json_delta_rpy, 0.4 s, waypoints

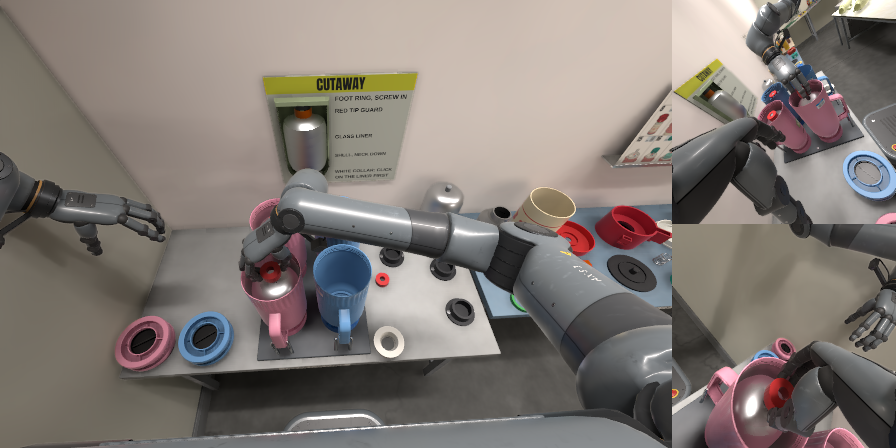R 438 126 304, 0 0 -100, -27 96 0, 38, tips 17 19 123, 26 74 125, 6 73 125, -14 43 56. L 479 407 378, 1 0 -100, -32 95 0, 96, tips 17 13 122, 29 -106 123, 6 -107 125, -18 -107 121. Base. Camera 125 -4 869, 61 -3 -79, -5 -100 0

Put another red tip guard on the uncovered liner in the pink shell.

{"right": {"position": {"x": 0.0, "y": 0.8, "z": -24.0}, "rotation": {"roll": 0.5, "pitch": -0.1, "yaw": 0.0}, "grip": 0.24, "thumb": {"thumb_x": 2.1, "thumb_y": 15.4, "thumb_z": -3.1}, "index": {"index_x": -1.0, "index_y": -8.8, "index_z": -2.1}, "middle": {"middle_x": 0.0, "middle_y": -7.5, "middle_z": -2.1}, "ring": {"ring_x": 0.1, "ring_y": 0.0, "ring_z": -0.1}}, "left": {"position": {"x": -0.2, "y": 0.6, "z": -0.5}, "rotation": {"roll": -0.7, "pitch": 0.2, "yaw": -0.1}, "thumb": {"thumb_x": -0.2, "thumb_y": 0.2, "thumb_z": 0.5}, "index": {"index_x": -0.3, "index_y": 0.0, "index_z": 0.1}, "middle": {"middle_x": 0.0, "middle_y": -0.2, "middle_z": 0.0}, "ring": {"ring_x": 0.2, "ring_y": -0.2, "ring_z": 0.0}}}
